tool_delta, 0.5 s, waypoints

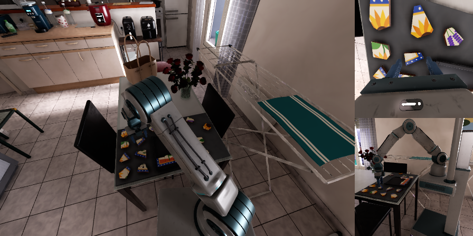R -230 688 463, 0 100 0, 84 0 54, 66. Base. Camera 1490, 0 74 68, 100 0 0

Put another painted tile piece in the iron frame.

R501501524500500501500 B500500500
